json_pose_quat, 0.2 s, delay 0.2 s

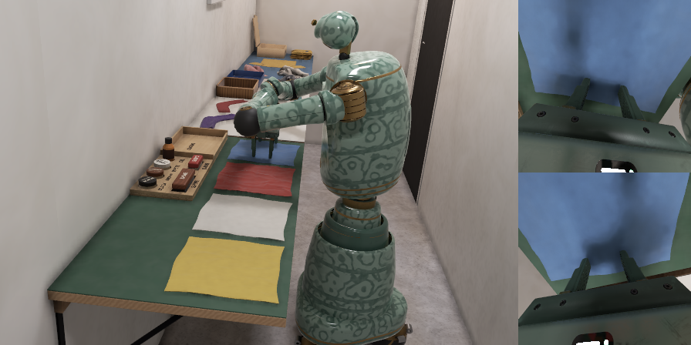R 374 -172 28, 1 0 -100, 100 -5 1, 54. L 380 -3 22, -1 -1 -100, -100 6 1, 52. Base. Camera 219 1847 674, 8 -93 -36, -99 -11 6
{"right": {"position": [0.374, -0.172, 0.028], "rotation": [0.000, 0.724, 0.690, 0.003], "gripper": 0.054}, "left": {"position": [0.380, -0.003, 0.022], "rotation": [0.006, 0.687, -0.727, -0.002], "gripper": 0.052}, "base": [0.000, 0.000, 0.000]}

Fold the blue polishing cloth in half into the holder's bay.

{"right": {"position": [0.370, -0.173, 0.021], "rotation": [0.000, 0.727, 0.687, 0.008]}, "left": {"position": [0.380, -0.003, 0.014]}}
